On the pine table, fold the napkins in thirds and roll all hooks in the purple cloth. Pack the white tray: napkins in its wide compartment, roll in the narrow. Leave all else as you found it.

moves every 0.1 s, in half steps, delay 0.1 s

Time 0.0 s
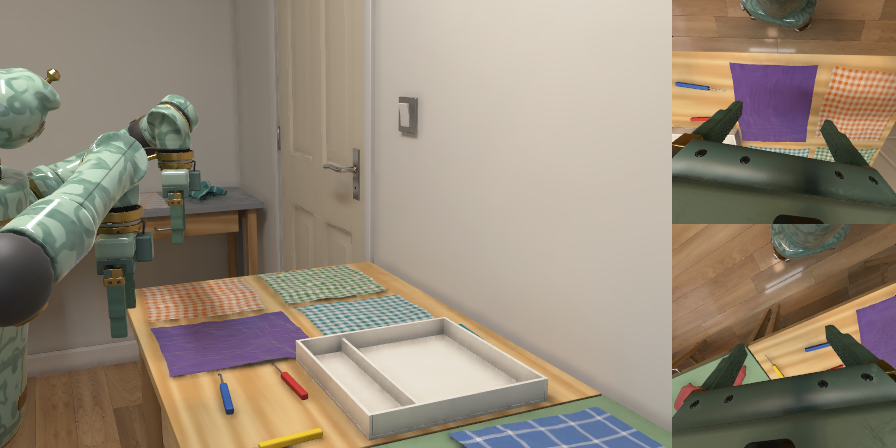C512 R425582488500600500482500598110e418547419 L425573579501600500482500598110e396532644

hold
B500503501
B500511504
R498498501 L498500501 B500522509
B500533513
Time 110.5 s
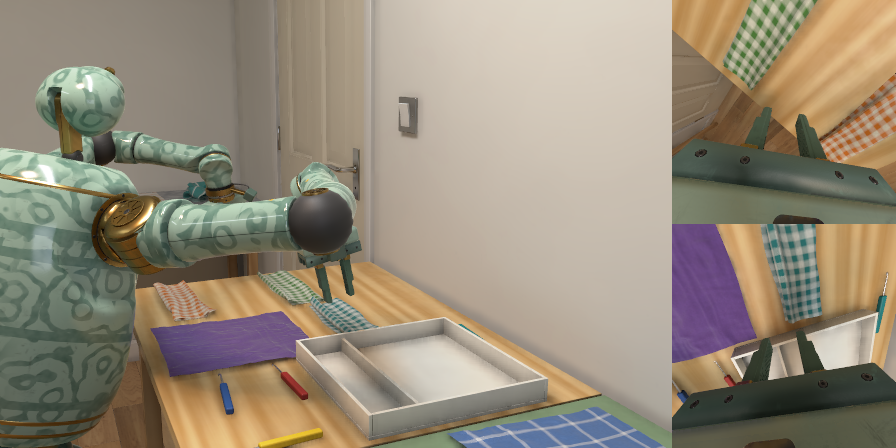C512 R501602574519598508590479537035e494550497 L434603675513598516438521424035e356540676

R501500479 B501499511
R501500482500504500500 B500500509
R502498483 B500500507
R500498487499502498500 B500500505
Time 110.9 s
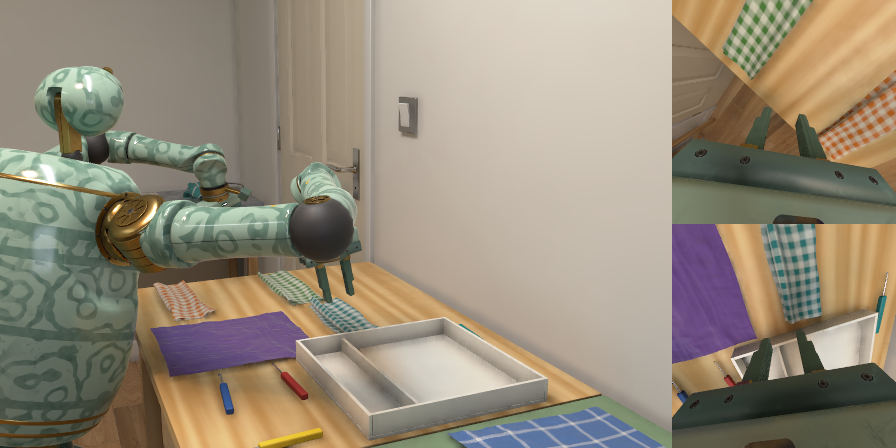C512 R501602574519598508591480537035e494553497 L430603678513598516440521422035e352540676

R499498493 B501499503
R499500496
hold
hold
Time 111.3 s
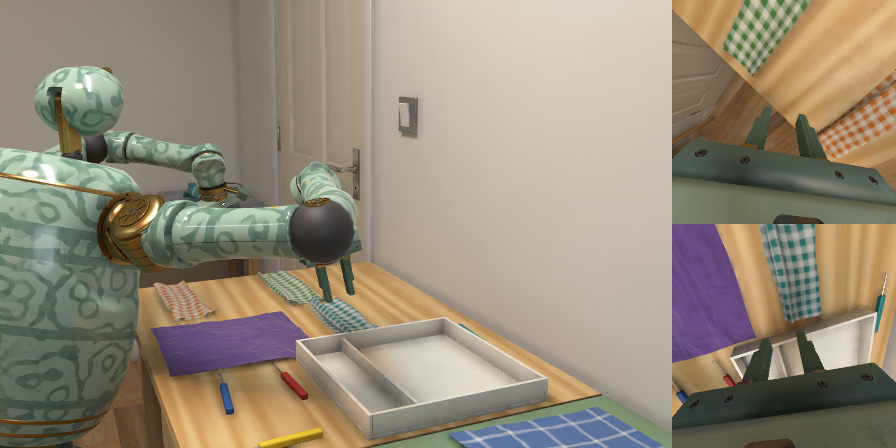C512 R502603573519598508590479538035e495553498 L430603678513598516441521422035e352540676

hold
hold
R537500509
R576500520500502503500
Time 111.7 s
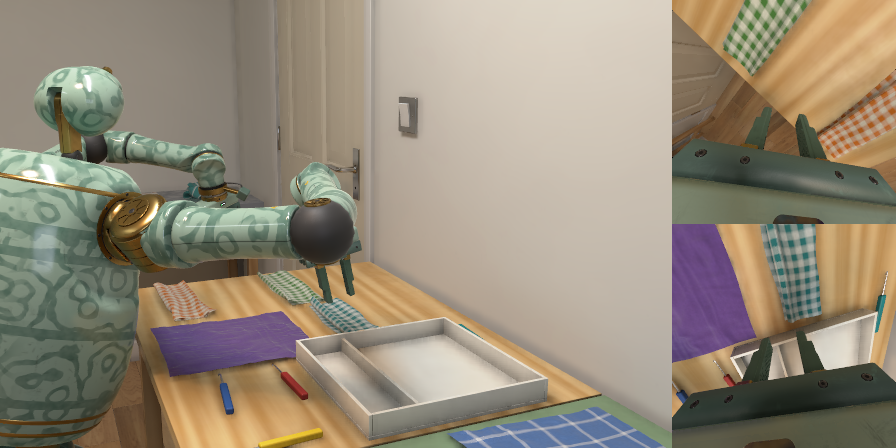C512 R504602574519598507590479538035e495553498 L430603678513598516441521422035e352540676

R590500524500504503500
R587500524
R582500520500502500500
R580500519501502502497
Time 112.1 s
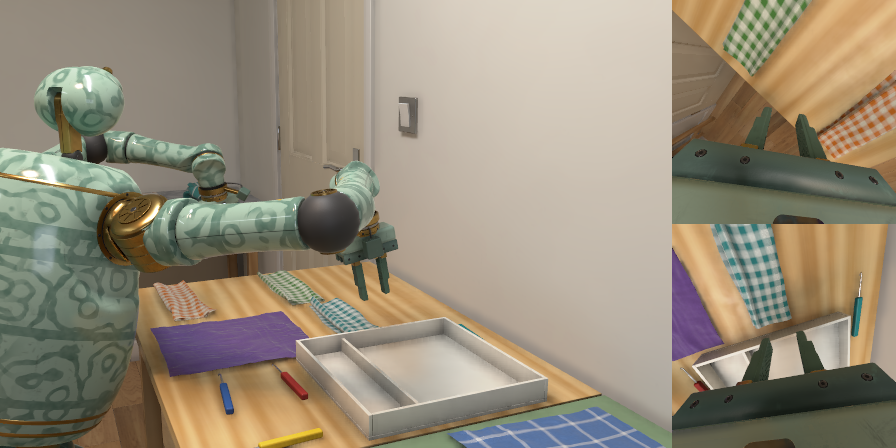C512 R523603579517598506592482536035e497550505 L430603678513598516441521422035e352540676

R576502520501504502500
R573502519
R567502519498502501500
R562502515
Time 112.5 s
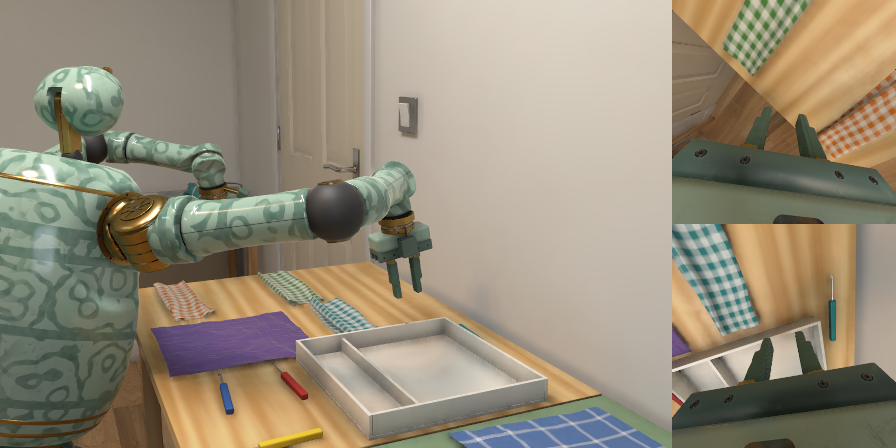C512 R538603583515599506593484534032e500548514 L430603678513598516441521422035e352540676

R557502514500502500500e506488541
R554502514501502502500
R550504512
R543506510498500501497
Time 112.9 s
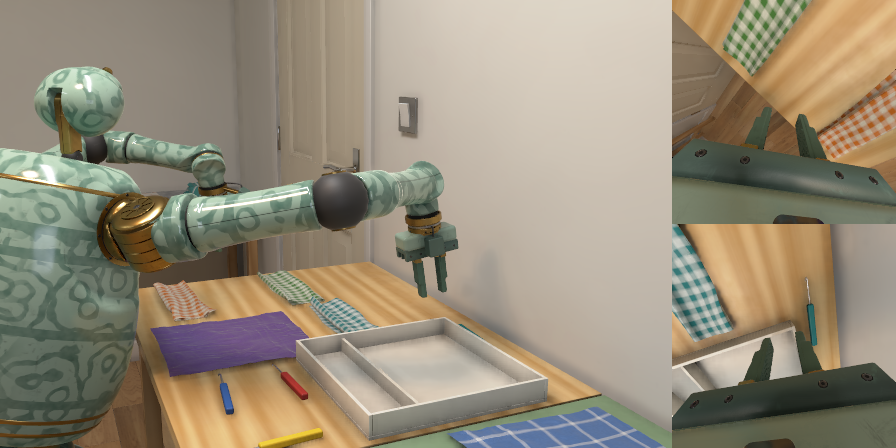C512 R550604586514599506593485533032e501546524 L430603678513598516441521422035e352540676

R538504506498500501497
R532504506
R529508505500500500500
R526510505500500500500
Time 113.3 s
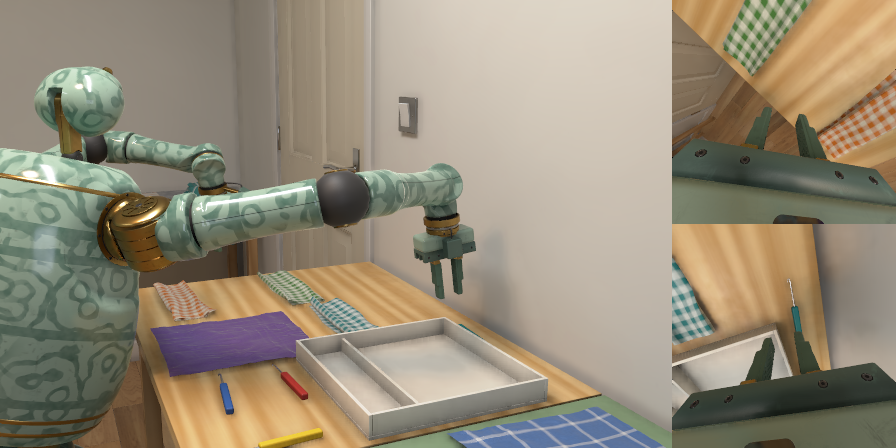C512 R557606587512599505594487533029e502547532 L430603678513598516441521422035e352540677

R524514504500500503500
R521516504
R517522502
R516524501498500501500
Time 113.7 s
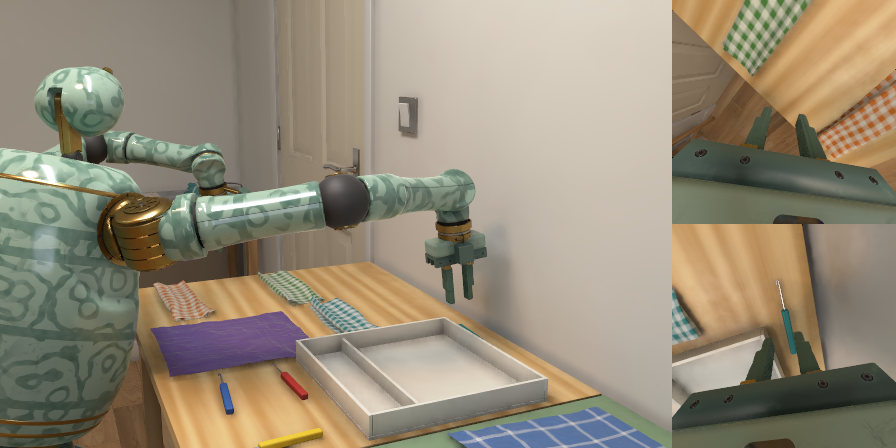C512 R562610588511599505594488533029e502550538 L430603678513598516441521422035e352540677

R513524500500500503500
R507524499
R503514498
R502504499
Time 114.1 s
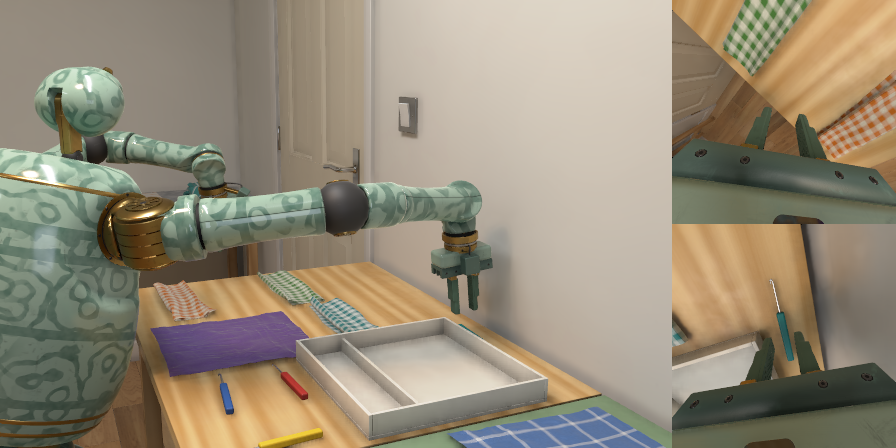C512 R564614588510599504594490533029e502553542 L430603678513598516441521422035e352540677

hold
hold
R502514499500500500497
R503528498
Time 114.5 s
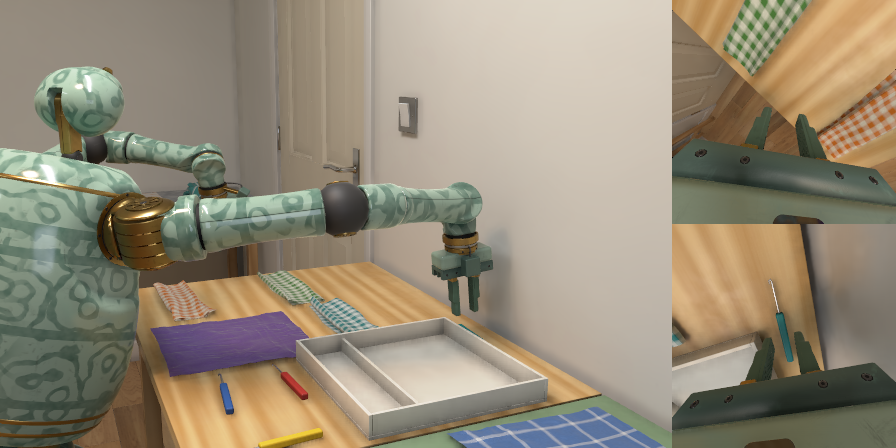C512 R565615588510599504594489533028e502554542 L430603678513598516441521422035e352540676

R503534500
R503532500
R502528499
R502522499
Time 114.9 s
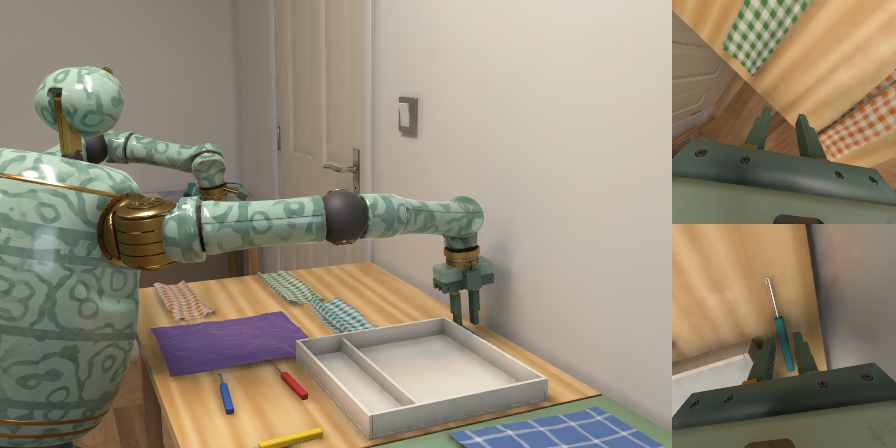C512 R565623588510599504594489533026e502558544 L430603678513598516441521422035e352540677

R502514499
R500508500
hold
hold
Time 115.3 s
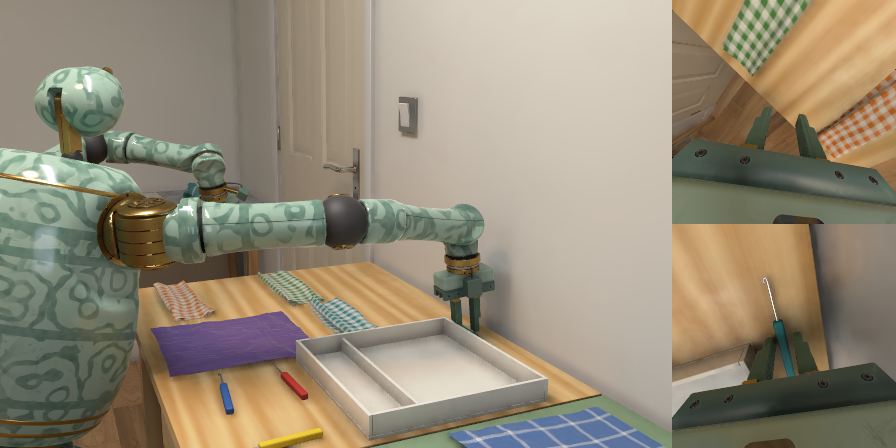C512 R566625588510599504594489533026e502560545 L430603678513598516441521422035e352540677

R502498499500500500496
hold
R499500498500500500497
hold
